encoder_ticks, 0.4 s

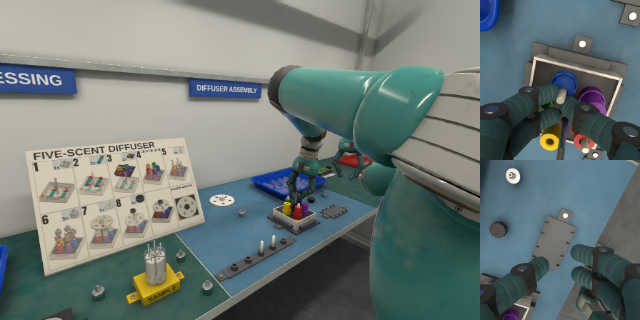R joints 91 88 -89 116 -83 73 21, 395 -331 149, 0 1 -100, -91 -42 0, 19, tips 0 -19 146, 12 18 147, -12 18 147. L joints 111 8 -104 67 -74 62 -93, 456 -133 90, 12 -1 -99, -98 -16 -12, 0, tips 0 8 145, 12 -9 147, -12 -6 146. Torso joints 484. Base. Camera 2 522 436, 74 -61 -28, -63 -78 5
3081,3045,1031,3367,1109,2879,2283,19,0,-19,146,12,18,147,-12,18,147,3316,2135,866,2816,1209,2757,994,0,0,8,145,12,-9,147,-12,-6,146,484,0,0,2048

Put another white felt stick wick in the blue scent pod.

3081,3045,1031,3367,1109,2879,2283,19,0,-19,146,12,17,147,-12,18,147,3316,2135,866,2816,1209,2757,994,9,0,14,145,12,-14,148,-12,-12,146,484,0,0,2048
